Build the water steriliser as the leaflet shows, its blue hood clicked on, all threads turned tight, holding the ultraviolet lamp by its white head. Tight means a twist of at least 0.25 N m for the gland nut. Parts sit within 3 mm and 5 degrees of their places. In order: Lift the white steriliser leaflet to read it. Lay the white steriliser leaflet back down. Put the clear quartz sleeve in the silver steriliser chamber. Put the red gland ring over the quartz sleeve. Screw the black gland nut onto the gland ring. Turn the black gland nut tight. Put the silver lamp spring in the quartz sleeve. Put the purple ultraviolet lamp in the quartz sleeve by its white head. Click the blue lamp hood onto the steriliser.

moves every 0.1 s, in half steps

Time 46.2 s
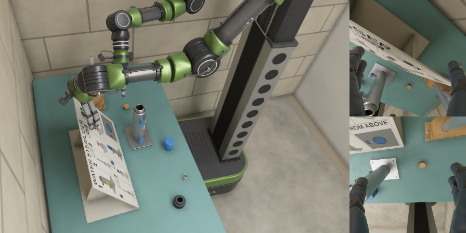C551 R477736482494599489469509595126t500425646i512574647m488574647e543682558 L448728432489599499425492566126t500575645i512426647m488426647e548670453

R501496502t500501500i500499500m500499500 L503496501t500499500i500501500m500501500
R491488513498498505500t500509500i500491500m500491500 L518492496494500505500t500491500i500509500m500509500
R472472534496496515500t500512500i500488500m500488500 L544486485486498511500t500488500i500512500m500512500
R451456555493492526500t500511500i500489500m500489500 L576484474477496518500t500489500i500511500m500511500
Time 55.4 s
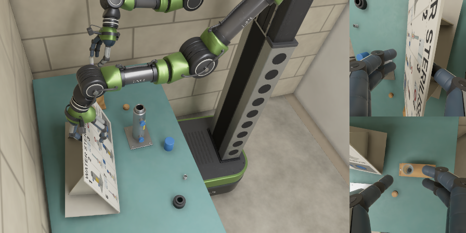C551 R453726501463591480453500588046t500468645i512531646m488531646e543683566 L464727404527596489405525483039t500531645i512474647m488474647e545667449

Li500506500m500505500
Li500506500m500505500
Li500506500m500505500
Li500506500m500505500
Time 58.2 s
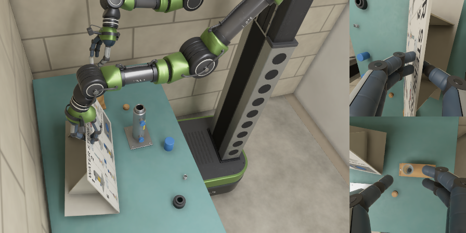C551 R453726501463591480453500588046t500468645i512531646m488531646e543683566 L464726404527596489405525483000t500520643i512505644m488505643e545667449

L516480506500498500500
L523486507500496500500m500509495
L526490507
L527494509500496500500
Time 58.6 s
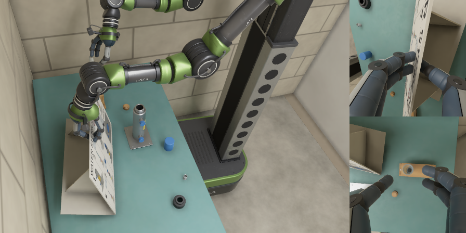C551 R453726501463591480453500588046t500468645i512531646m488531646e543683566 L466724405527596489405525482000t500519643i512505644m488504643e548669450

L527494509498496501500
L529496508500496500500
L527496509500496500500
L521498507
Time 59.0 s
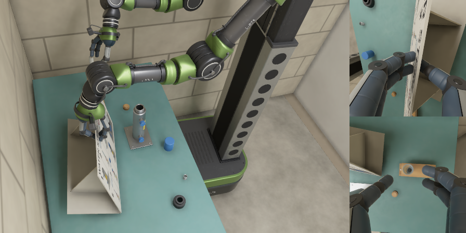C551 R453726501463591480453500588046t500468645i512531646m488531646e543683566 L471724406528596490405525479000t500519643i512505644m488504643e551672451

L516504506500498500500
L511508504
L506510504
hold
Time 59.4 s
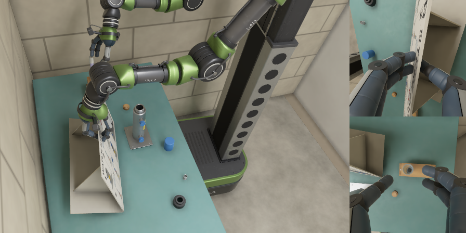C551 R453726501463591480453500588046t500468645i512531646m488531646e543683566 L473725406527596490406525478000t500519643i512505644m488505643e553673452

hold
hold
L504496503
L504488503
L509484505
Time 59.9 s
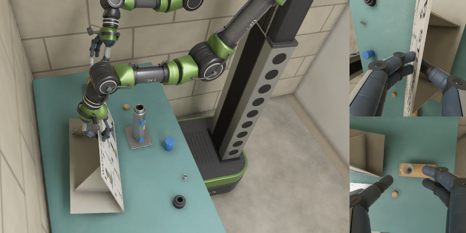C551 R453726501463591480453500588046t500468645i512531646m488531646e543683566 L473725406528596490406525478000t500519643i512505644m488504643e553673452

L516482506498500501500
L521484507
L526488507
L525494506
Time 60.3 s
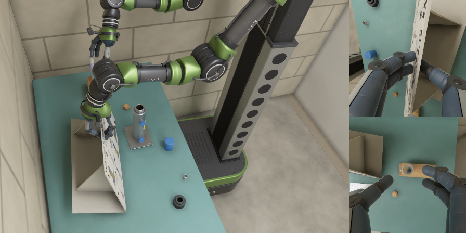C551 R453726501463591480453500588046t500468645i512531646m488531646e543683566 L476723407527596489406524478000t500519643i512505644m488504643e556675453

L522502505t500485495i500513492m500510494
L515510504
L506514504
L494512501501500497500
